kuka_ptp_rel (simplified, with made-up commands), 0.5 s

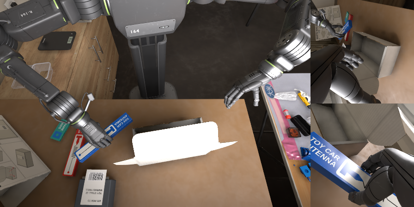R joints 94 72 -117 116 76 -32 17, 462 -244 939, -7 8 -99, 83 55 -1, 39, tips 13 13 105, 18 64 105, 3 65 105, -10 64 102, -23 65 92. L joints 85 77 -84 116 110 -56 -85, 476 248 1066, 54 -3 -84, 26 96 14, 75, tips 12 4 104, 18 -83 106, 3 -83 106, -11 -83 103, -23 -83 88. Torso joints 771. Base. Camera 676 -62 1560, -45 5 -89, 17 98 -3

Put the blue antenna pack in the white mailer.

R: PTP_REL {A1 -1.02, A2 -9.48, A3 3.25, A4 4.60, A5 -22.29, A6 -14.14, A7 41.11}
R: GRIP(23.5)
R: SET_thumb({thumb_x 1.0, thumb_y 2.0, thumb_z -1.0})
L: PTP_REL {A1 0.24, A2 0.00, A3 0.17, A4 0.01, A5 0.13, A6 -0.31, A7 0.16}
SET_torso({t1 -2.3})
